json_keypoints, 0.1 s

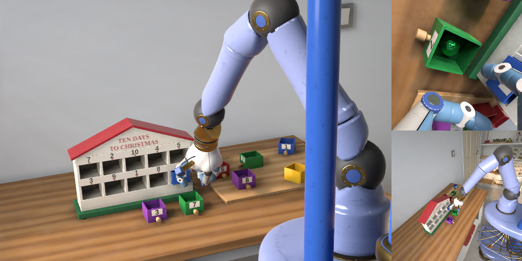R 480 186 56, 40 -2 -91, 91 -2 40, 60, tips 0 29 102, 37 21 147, -37 21 147. Base. Camera -856 625 683, 90 -29 -32, -32 -95 -5
{"arm": {"points": [432.0, 188.2, 165.8, 443.9, 187.0, 39.9, 517.0, 185.1, 72.2], "thumb": [0.0, 28.6, 102.0], "index": [37.0, 21.0, 146.6], "middle": [-37.2, 21.2, 146.9]}, "base": [0.0, 0.0, 0.000]}

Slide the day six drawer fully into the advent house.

{"arm": {"points": [442.3, 188.4, 166.5, 454.3, 187.5, 40.6, 527.6, 185.5, 73.1], "thumb": [0.0, 28.6, 101.9], "index": [37.4, 21.3, 147.3], "middle": [-37.5, 21.4, 147.6]}}
